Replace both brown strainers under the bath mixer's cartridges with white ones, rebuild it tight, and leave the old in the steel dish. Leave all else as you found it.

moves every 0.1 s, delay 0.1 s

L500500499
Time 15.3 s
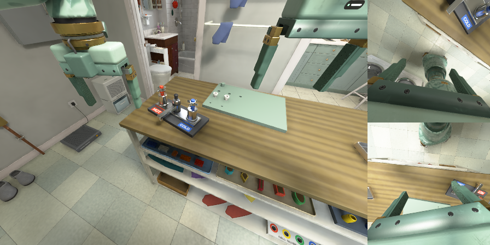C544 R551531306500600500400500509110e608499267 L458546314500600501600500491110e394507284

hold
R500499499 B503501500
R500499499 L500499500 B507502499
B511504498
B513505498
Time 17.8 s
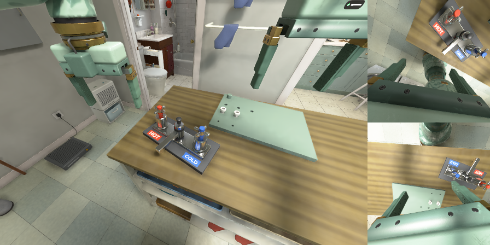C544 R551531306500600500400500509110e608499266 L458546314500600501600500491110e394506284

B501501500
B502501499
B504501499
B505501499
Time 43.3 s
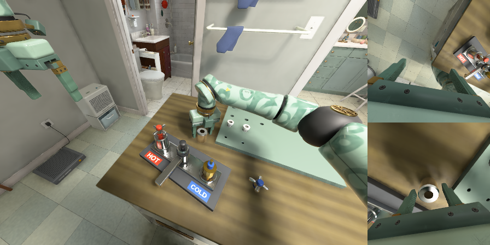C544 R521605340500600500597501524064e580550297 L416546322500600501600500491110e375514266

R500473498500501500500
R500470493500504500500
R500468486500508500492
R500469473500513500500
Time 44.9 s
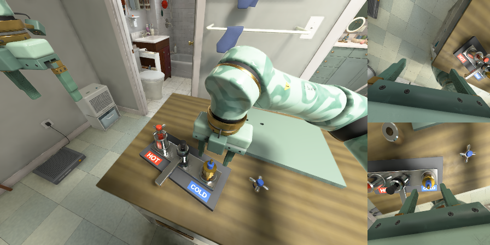C544 R520578295499600500590501456056e590544294 L416546322500600501600500491110e375514266

hold
hold
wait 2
R500503500500500499500
R500509500
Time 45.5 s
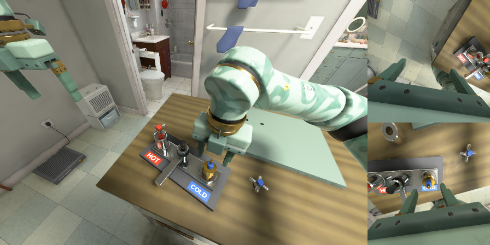C544 R520578295499600500590501456056e589544294 L416546322500600501600500491110e375514266

R499517499
R500524499
R500530499
R500531500
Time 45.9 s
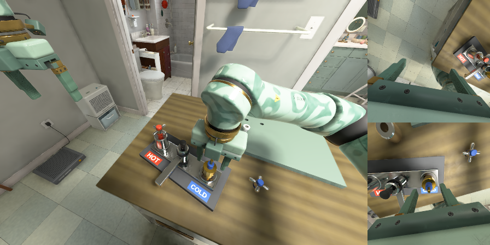C544 R520584295500600500590500456056e590548294 L416546322500600501600500491110e375514266

R500521500
R501510499
R500502500500500500500
R500500500
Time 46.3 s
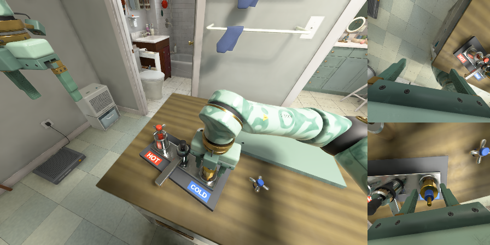C544 R520594295500600500590500456056e590554293 L416546322500600501600500491110e375514266

hold
R500499499500500500460
R500499499500500500460
R500499499500500500460
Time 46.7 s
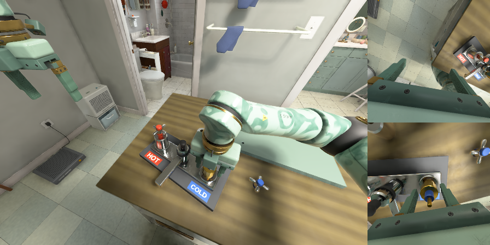C544 R520594295500600500590500456048e590554293 L416546322500600501600500491110e375514266

R500500500500500500490
R500500500500500500490
R500500500500500500490
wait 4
R500499500500478500500
R500499500499456500500
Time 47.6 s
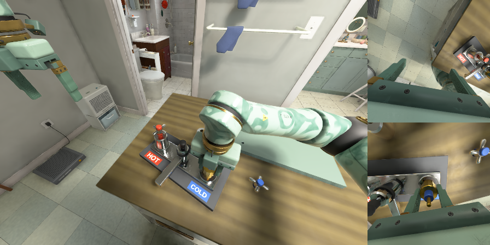C544 R520594295500600500591500458040e590554293 L416546322500600501600500491110e375514266

R500499500499446500500e502485501
R500499500499445500500
R500499500499445500500
R500499500499445500500
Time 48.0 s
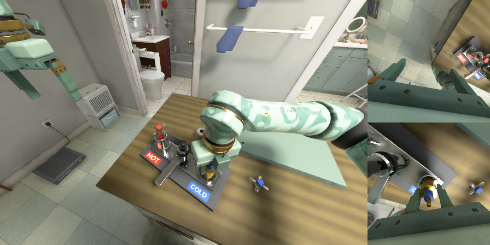C544 R520594295500600500594500534040e592548293 L416546322500600501600500491110e375514266

R500499500500445500500
R500499500500446500500
R500499500499446500500
R500499500499446500500
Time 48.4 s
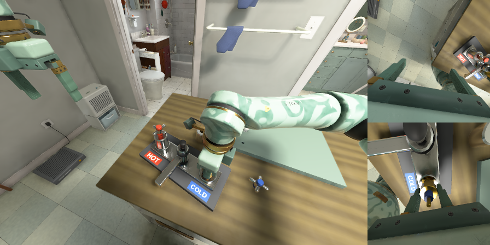C544 R520594295500600500541500591040e592541293 L416546322500600501600500491110e375514266

R500499500499446500500e500489499
R500499499499445501500
R500499499499445500500
R500499499498446500500
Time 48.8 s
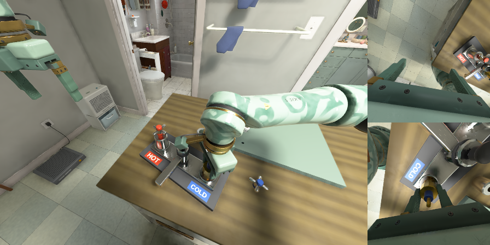C544 R520594295500600501463499593040e592535293 L416547322500600501600500491110e375514266

R500499499498446500500
R500499499498446500500
R500499499499446500500
R501499499499445499500
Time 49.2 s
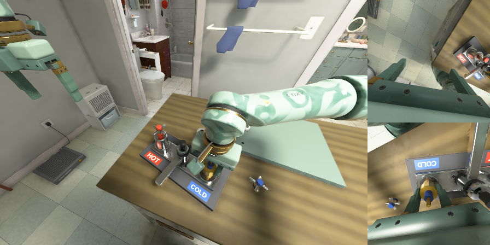C544 R520594295500600501408499539039e592530292 L416547322500600501600500491110e375514266

R501499499499445499500
R501499499499449499510
R501499499499468499500
R500499499499488499500
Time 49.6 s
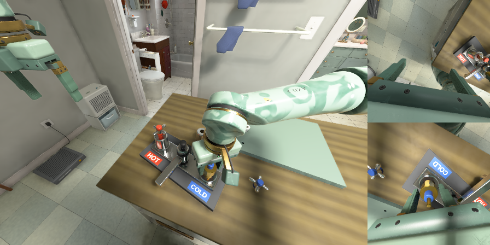C544 R520594295500600500406500466049e591525291 L416547322500600501600500491110e375514266

hold
R500500500500504500500
R501500500500523500500
R501499500501544500500
